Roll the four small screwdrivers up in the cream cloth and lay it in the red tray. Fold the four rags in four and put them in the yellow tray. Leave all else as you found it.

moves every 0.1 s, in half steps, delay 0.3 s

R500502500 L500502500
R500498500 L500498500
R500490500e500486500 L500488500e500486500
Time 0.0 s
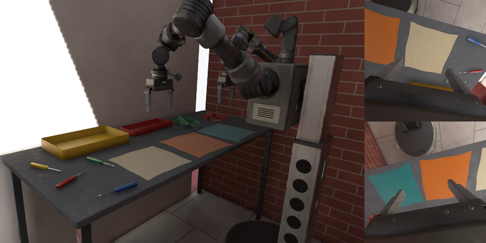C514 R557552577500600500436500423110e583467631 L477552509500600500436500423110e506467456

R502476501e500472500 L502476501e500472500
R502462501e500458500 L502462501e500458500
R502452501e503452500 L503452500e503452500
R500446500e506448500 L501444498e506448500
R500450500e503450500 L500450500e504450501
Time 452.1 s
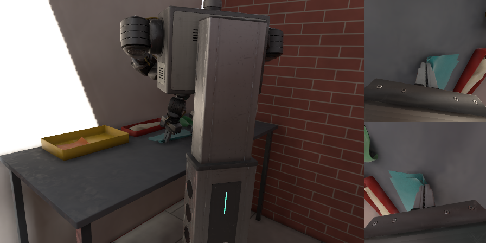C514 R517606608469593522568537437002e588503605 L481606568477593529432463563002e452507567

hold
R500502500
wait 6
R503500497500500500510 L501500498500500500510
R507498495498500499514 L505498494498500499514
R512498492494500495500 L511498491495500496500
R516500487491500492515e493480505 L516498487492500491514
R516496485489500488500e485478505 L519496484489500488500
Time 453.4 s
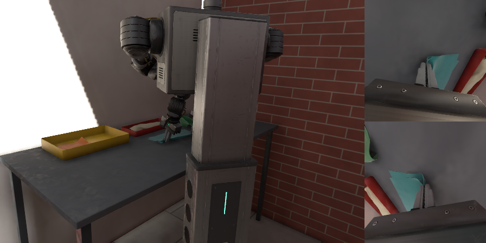C514 R517606607470593521568537437002e588503605 L481606568477593529432463563002e452507567

R516490485488500487504e480476504 L516490485488500487504
R510484488488500487500 L512484489488500487500
R508480494491498489504 L507480495491500489504
R505478497494500492500 L505478497492500491500
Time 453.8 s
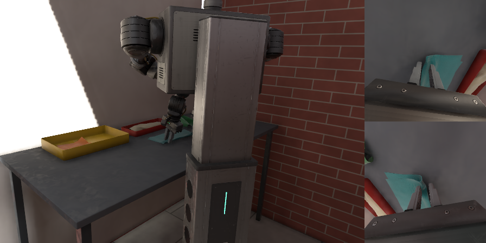C514 R521605605474595517570530435019e587500606 L484605566481595524430470565020e449506567

R505478497494500492500 L503478497495500493500
R501484498 L503486497497500495500
L501496498
hold
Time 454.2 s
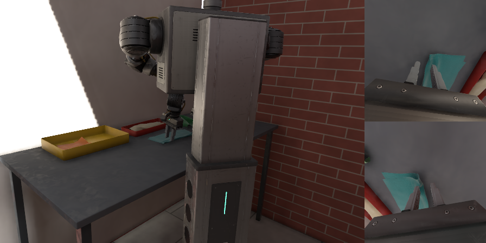C514 R522601604481598510572520433027e584496606 L486601564489598518428480567028e443503567

hold
hold
hold
R500498497497508500503 L492498509498508499500
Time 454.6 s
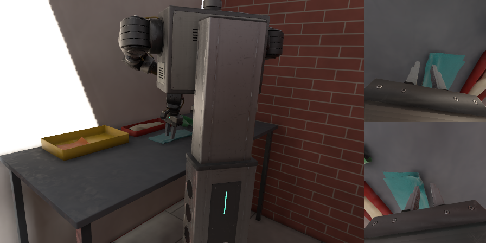C514 R522599603484598508572518433027e583494607 L486599564491598516428483567028e441502567

R498492493496516499506 L486492519497516497505
R495486490493524496500 L474484533495524496500
R492480488490532497503 L470480540494532492509
R493476486490536497500 L464478545492536491500
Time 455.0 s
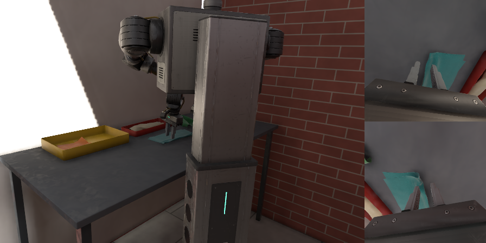C514 R523599603484598508571517432027e583494607 L486599565492598516429483568028e440501567

R495478485490536497504 L466478545494538492503e439460485
R493480486491536498500 L472480545495538493500
R492484485492538501503 L478482544494538495504
R489486482493538502500e494494500 L483486544494538495500
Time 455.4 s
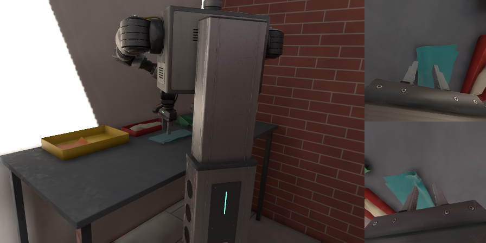C514 R522595601487599505556511418036e581492607 L480595572499599513444489582037e428496564

R486490483493538502504e494496500 L488490545495538496503
R483492483495536503500e494498500 L492492543496538499500
R482496482493538505504 L493494544497538500504
R483496480495538506500 L498496543497538500500
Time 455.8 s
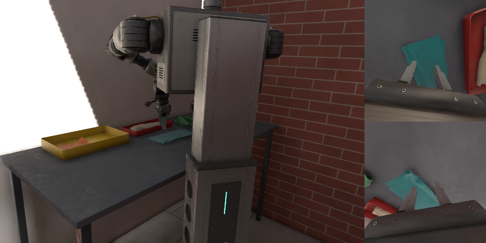C514 R520591598488599502532506406043e580491607 L475590581506600508467495594044e421490562

R482496482495538506503 L499496541497538500504
R482498484498536506500 L501498538497538500500
R478500486499536504504 L504500535497538500503
R478502486499538504500 L507502532498538499500
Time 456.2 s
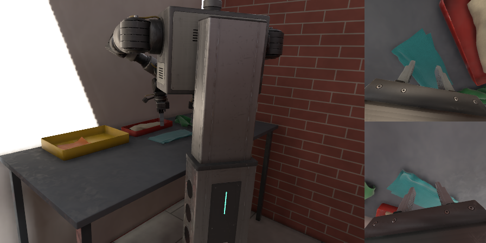C514 R516589594485599502506503400051e579492607 L474589590508600503493498600051e423487563

R476504488499538504503 L508502531500538500504
R477504490500538506500 L511504528502538501500
R474506491500538506504e473508495 L516506524500538503503
R475508492502538504500 L517508523500538503500
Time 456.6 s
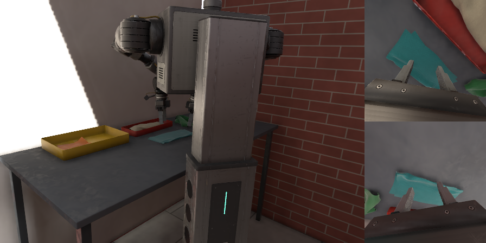C514 R512588591483598505477501403062e575496606 L475588598508600498523500597062e431485566

R474508493502538504503 L517508523502538501504
R474508493503538505500 L516508522502538501500
R474506493503536505500 L516506519500536500500e533506505
R481506494503528503500 L514506515500528500500e527508505
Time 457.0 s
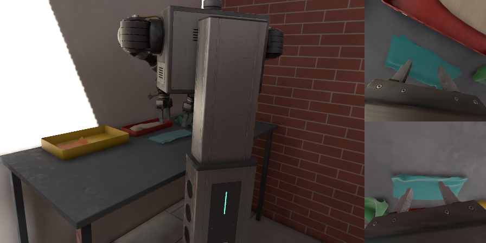C514 R507589590481598510455500411065e571497605 L478589603506600497545500589065e438485568

R490504497502518501500 L508504509500518500500e514508502
R496502499 Le506500500
R498502499
L500502500
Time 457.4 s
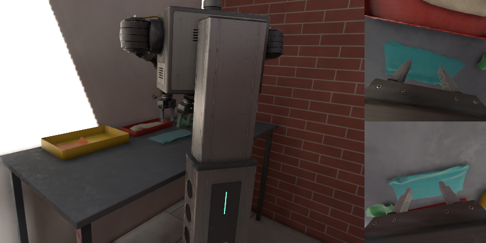C514 R502590588482597516434500425068e565500604 L481590607505600495566500575069e445486569

hold
hold
hold
R497514503 L503514500
R495528506502502501500 L504528498500502500500
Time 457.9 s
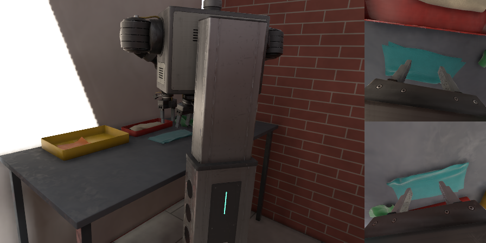C514 R502590588482597517432500427068e564500604 L481590607505600495568500573069e446486569

R491544508503504503500 L505546497
R489554509503504505500 L507556498500504500500e512550495
R489560509503502505500 L505562497e514556493
R493558508503502503500 L504560498e513556490
R495544503503502503500 L503546500e511542491
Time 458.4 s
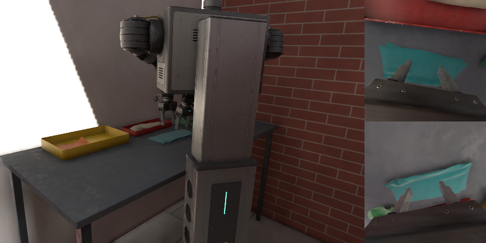C514 R500596589481596518431500428068e563506602 L482596607505600495569500573069e448493569

R497528500 L501530498e505530494
R500514500 L500514500
hold
hold
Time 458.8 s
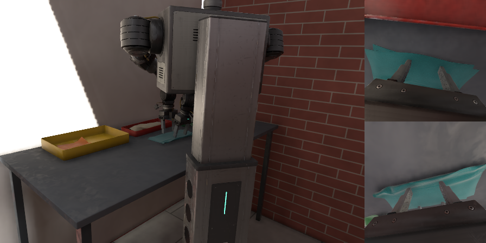C514 R499605591480596520430500429068e564512600 L483606607505600495570500572069e451501568

hold
L498504499
R500504500 L498506499
R499506502 L501508498
R499508502 L501510498
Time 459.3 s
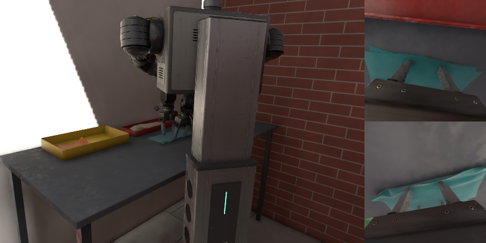C514 R499607591479596521430500429068e564513600 L483608607505600495570500572069e451503568

R497508500500500500494 L501510498500502500494
R499510502 L501508498
R499510502
hold
